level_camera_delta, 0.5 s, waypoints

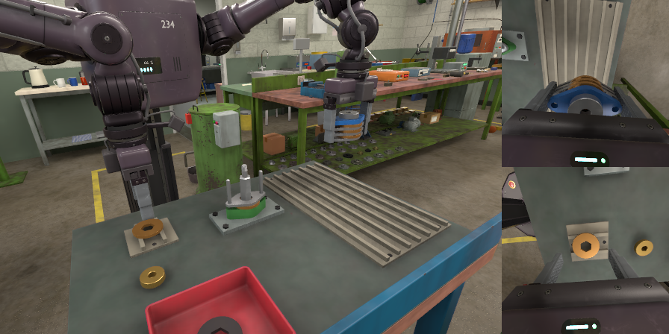R -220 262 455, 0 100 0, 50 0 -87, 78. L 210 182 598, 0 100 0, 87 0 50, 96. Base. Camera 1219, -2 40 92, 100 4 0

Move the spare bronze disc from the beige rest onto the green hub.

R499545500500510500496 L500497500500500500490 B500500500
